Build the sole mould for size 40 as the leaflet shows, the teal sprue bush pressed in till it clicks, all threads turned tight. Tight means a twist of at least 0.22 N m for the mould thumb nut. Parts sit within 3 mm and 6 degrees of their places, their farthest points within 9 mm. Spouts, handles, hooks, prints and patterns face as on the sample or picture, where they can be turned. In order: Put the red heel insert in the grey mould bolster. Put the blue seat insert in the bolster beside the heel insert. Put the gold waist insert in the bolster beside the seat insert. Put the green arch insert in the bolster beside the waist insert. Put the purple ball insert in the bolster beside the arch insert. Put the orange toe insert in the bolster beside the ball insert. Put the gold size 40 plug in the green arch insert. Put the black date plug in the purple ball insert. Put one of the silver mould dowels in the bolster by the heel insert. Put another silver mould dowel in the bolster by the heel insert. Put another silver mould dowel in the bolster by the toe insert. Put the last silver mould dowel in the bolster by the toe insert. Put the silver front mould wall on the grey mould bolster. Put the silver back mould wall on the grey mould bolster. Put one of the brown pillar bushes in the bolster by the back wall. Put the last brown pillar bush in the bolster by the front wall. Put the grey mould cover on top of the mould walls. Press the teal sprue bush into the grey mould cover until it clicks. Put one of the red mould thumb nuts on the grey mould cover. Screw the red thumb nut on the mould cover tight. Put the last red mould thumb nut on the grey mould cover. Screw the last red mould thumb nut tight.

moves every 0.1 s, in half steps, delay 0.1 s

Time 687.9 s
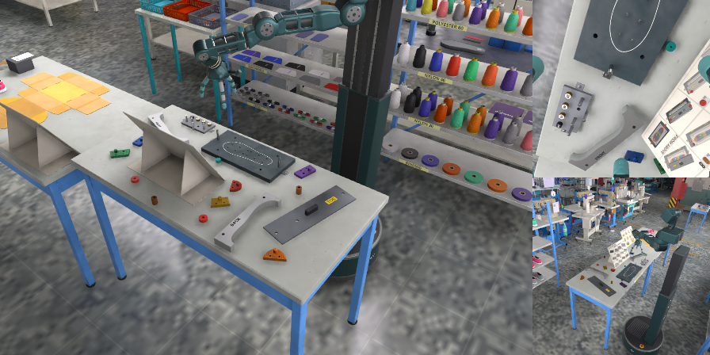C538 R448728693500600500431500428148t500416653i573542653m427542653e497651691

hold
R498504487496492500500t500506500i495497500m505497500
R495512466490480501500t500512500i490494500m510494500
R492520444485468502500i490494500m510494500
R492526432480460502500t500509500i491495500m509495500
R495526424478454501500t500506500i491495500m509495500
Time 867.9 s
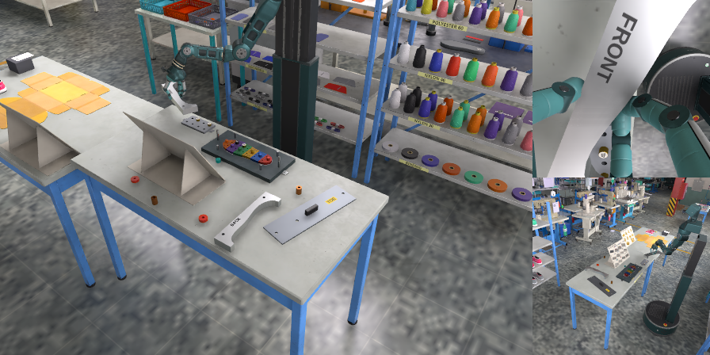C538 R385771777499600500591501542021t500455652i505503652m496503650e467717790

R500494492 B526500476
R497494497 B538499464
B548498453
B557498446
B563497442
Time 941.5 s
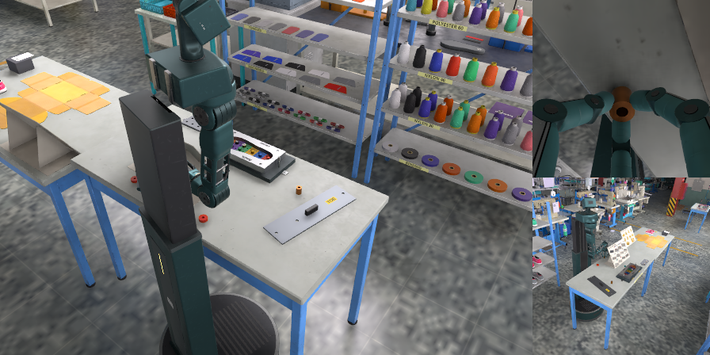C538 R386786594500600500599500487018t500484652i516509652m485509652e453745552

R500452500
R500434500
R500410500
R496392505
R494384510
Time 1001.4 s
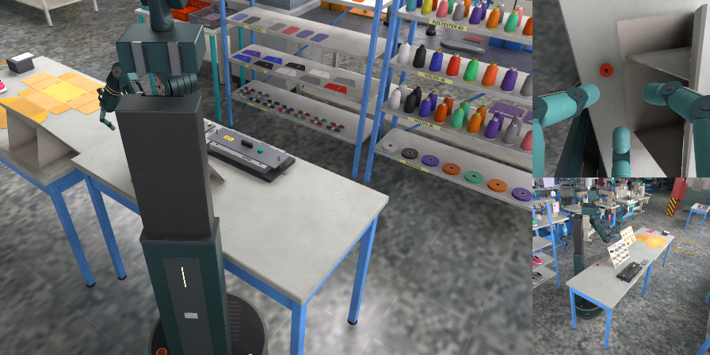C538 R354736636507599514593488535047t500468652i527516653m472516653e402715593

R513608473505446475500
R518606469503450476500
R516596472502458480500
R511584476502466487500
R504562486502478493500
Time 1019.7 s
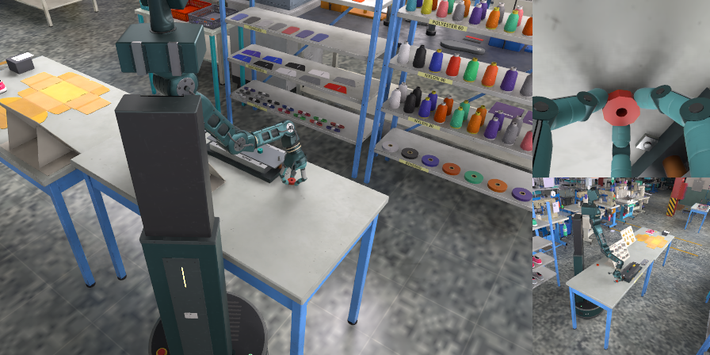C538 R525791625490599508421488560028t500477652i520511652m480511652e468715589

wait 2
R500494500
R500482500
R500466500
R500450500
R495432506500496500500
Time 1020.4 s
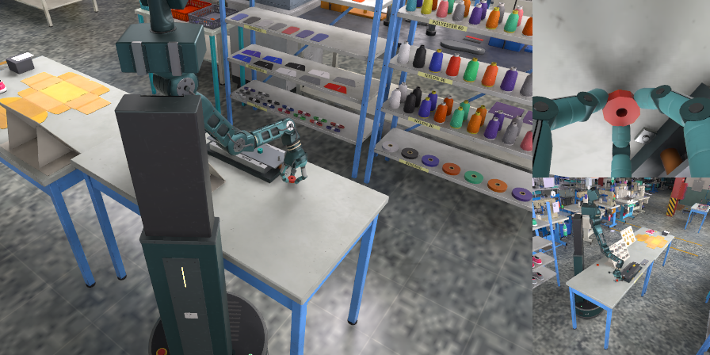C538 R525786625491599508421488560028t500477652i520511652m480511652e467716588

R490414516500492500500
R478414538500486500500
R464434566500478500500
R454462583500472500500
R451486586501472502500
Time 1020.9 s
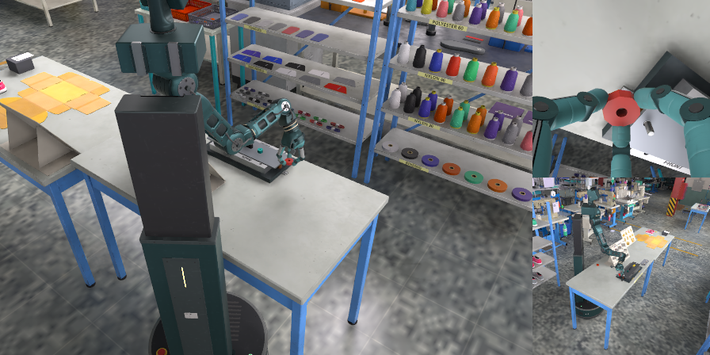C538 R519767635490599507414488550028t500477652i520511652m480511652e464715593

R460506569501480502500
R477516541500488500500
R491516517
hold
R500502500
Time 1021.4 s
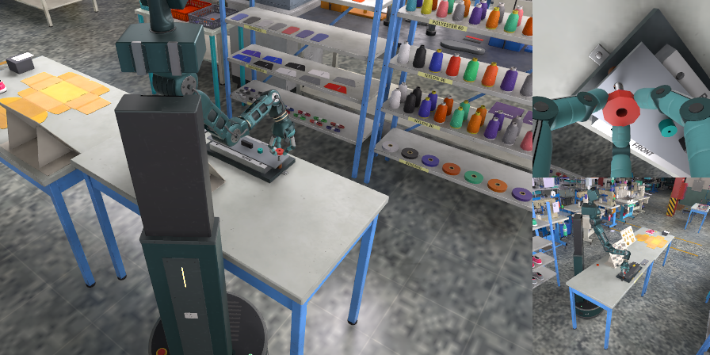C538 R512769647489599505408488538028t500477652i520511652m480511652e463713598

hold
hold
R498504499
R497510497
R498516499498498501500
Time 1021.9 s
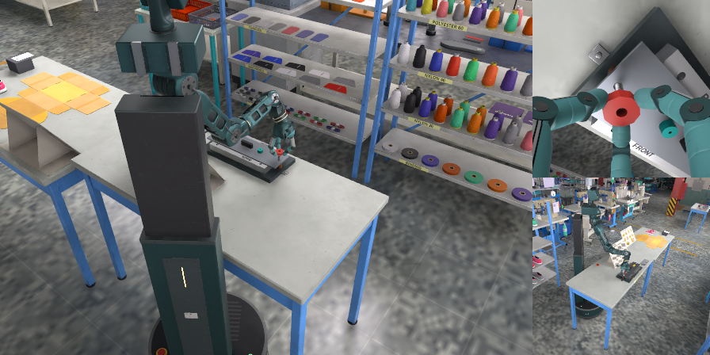C538 R512770647489599505408488538028t500477652i520511652m480511652e462713597

R499518498
R500518500
R500518500
R498518501
R500516500
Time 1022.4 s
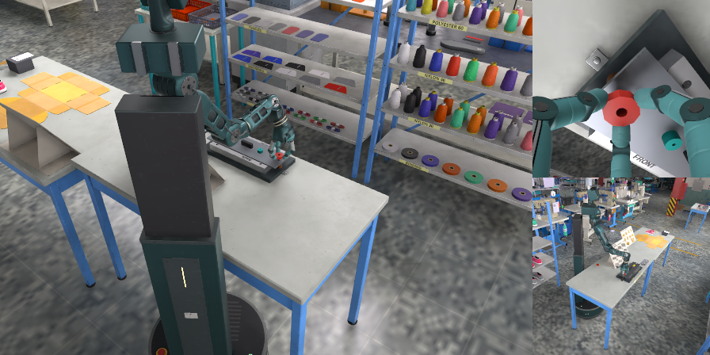C538 R512775647489599505408488537028t500477652i520511652m480511652e462713598

hold
hold
hold
R499502498499512502500
R499502496497526505500
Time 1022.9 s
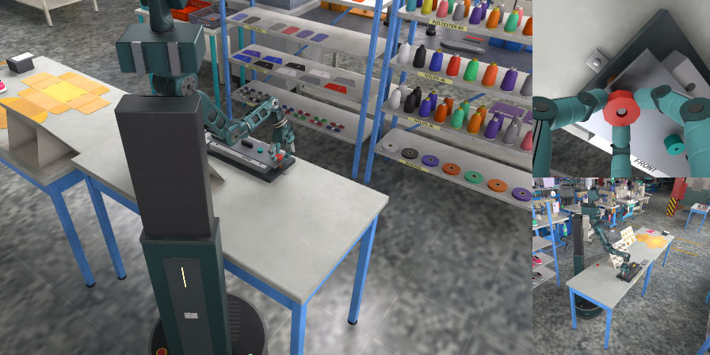C538 R512776647489599505409488540028t500478651i519511652m480511652e463713598

R499502496499546504500
R499502496499566502500
R497502497499588502500
R495502497501606502500
R495502497501614502500
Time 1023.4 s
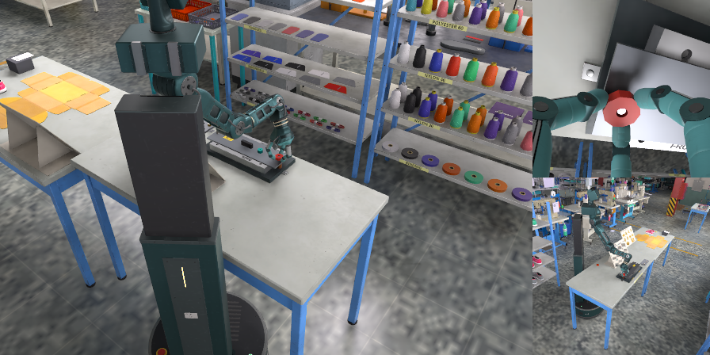C538 R512776647492599512453486587028t500478651i519511652m480511652e468707603

R496502499499616502500
R496502499499616503500
R494502502498618501500
R496502501499616503500
R497502503499616504500t500521490
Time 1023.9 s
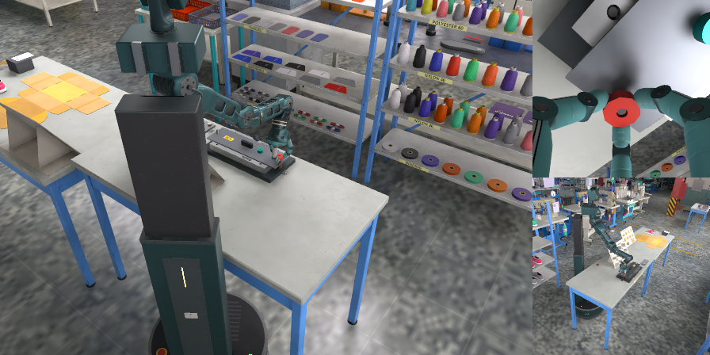C538 R511776647506599512553487584028t500478651i520511652m480511652e475699607

R497502503501616502500
R497502505501616498500
R497502505503618497500
R499502504504618499500
R501502504502616499500
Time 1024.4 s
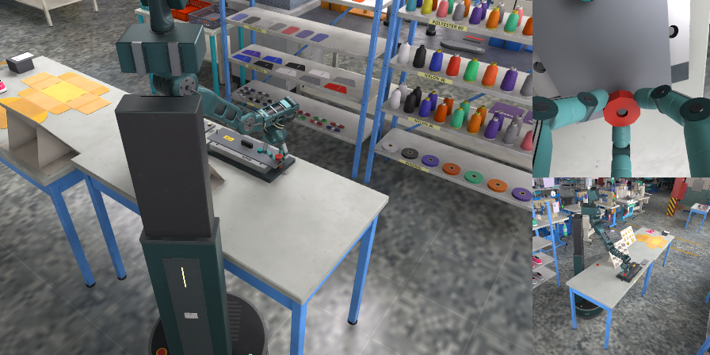C538 R511776647514599500599486495028t500478651i520511652m480511652e475705600

R501502504502616499500
R501502504502618499500
R503502503501618498500
R503502503501618498500
R504502501501616498500
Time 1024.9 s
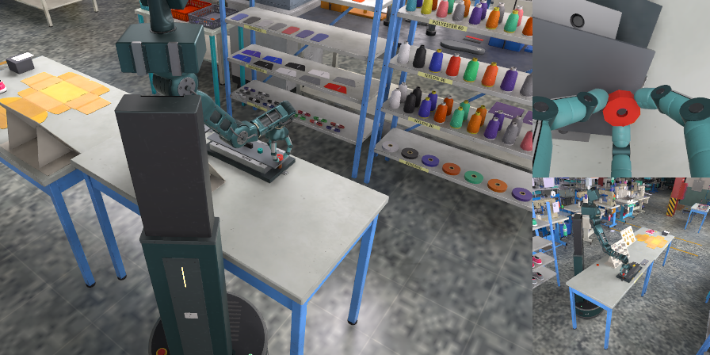C538 R511776647507599488545486412028t500478651i520511652m480511652e468713592

R504502501501616498500
R504502501501614496500
R504502499501600496500
R504502499499578498500
R504502501499546498500
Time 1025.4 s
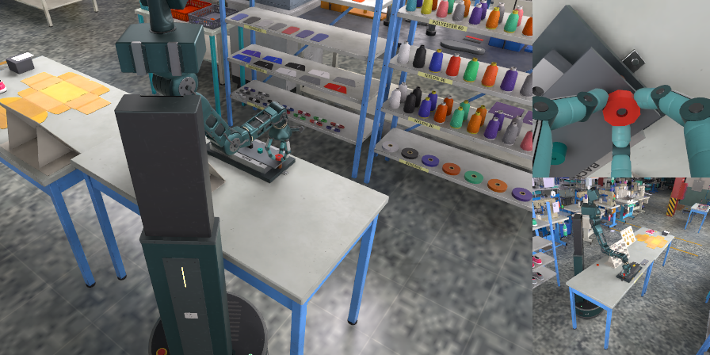C538 R512776647494599488457486411028t500478651i520511652m480511652e463717590

hold
R502502499
hold
Rt500516493i477488487m522488488
R500502500502498499500t500505498i492496497m508496497
R500502500502494499500t500499500i501500500m499500500
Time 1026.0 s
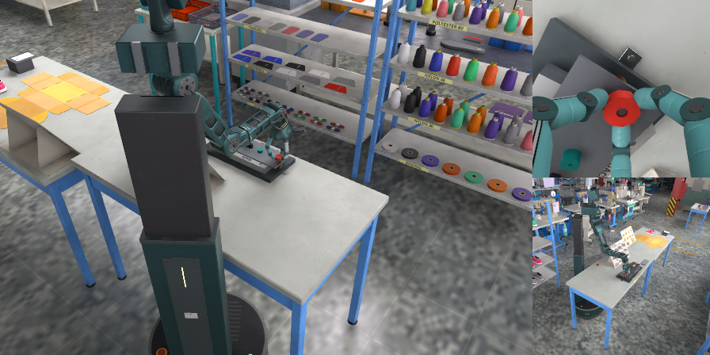C538 R512776647494599488450487415029t500477651i520511652m480511652e462717590

R500502500502484499500t500499500
R500500500500470500500t500499500i501501500m498501500
R500498500500446500500t500498500i501501500m498501500
R500496500500422500500t500496500i505503500m495503500
R500496500500402500500t500495500
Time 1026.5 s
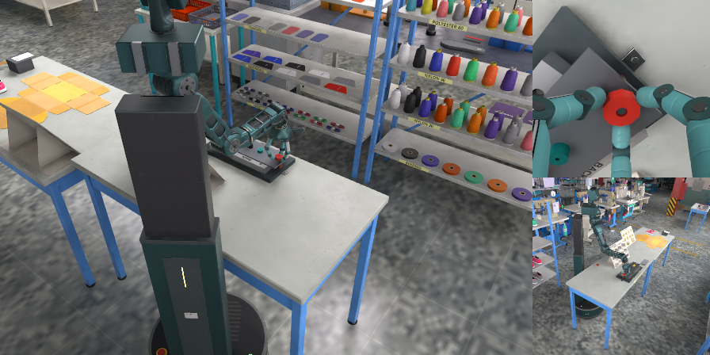C538 R511776647497599488477487403035t500474652i523513653m478513652e464717590

R500494500502390499500t500495500
R500496500502382499500t500498500
R500498500502380499500
R500500500500382500500
R500498500500382500500
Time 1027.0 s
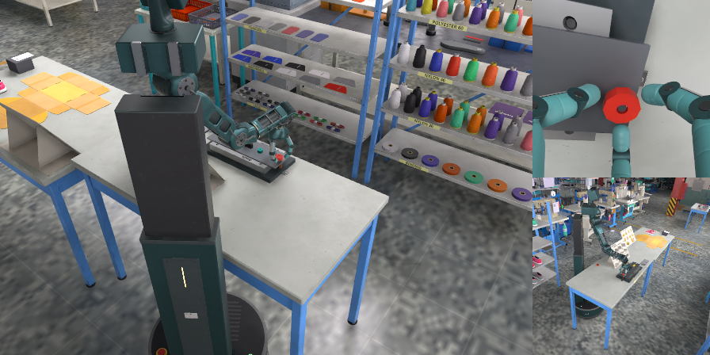C538 R511775647509599492571488430045t500469652i527515653m474515652e472710595

R500498500500380500500
R500498500500382500500
R500500500499382502500
R500500500497382505500
R502498499497382505500
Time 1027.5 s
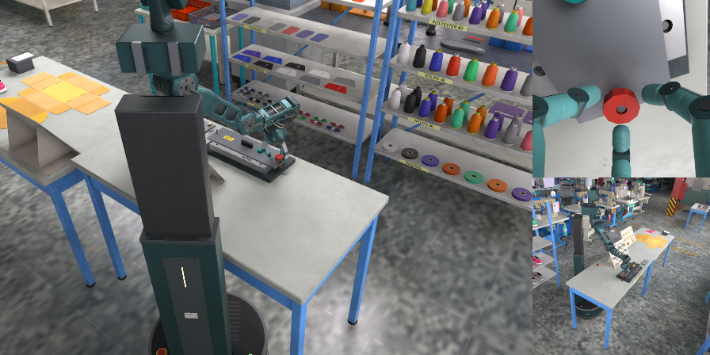C538 R511775647511599503595488530045t500469652i527515653m474515652e478699605

R500498500499382502500
R500498500502380499500
R498500501503380497500
R499500498504380499500
R499500498502382499500
